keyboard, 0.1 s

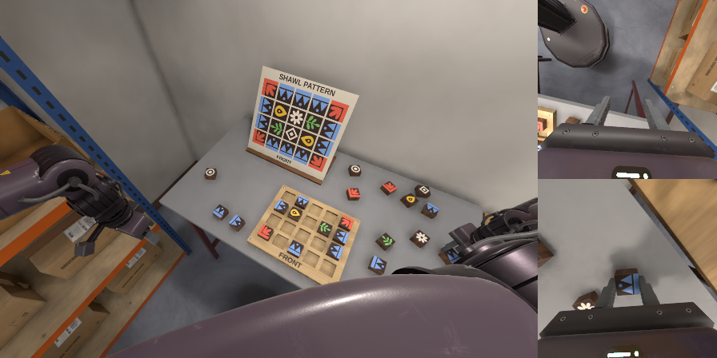R 570 692 202, 0 100 0, 35 0 -94, 39. L -342 574 222, 0 100 0, -94 0 34, 60. Base. Camera 1517, 0 81 58, 100 0 0

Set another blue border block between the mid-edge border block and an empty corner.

R> a1 r9 x10
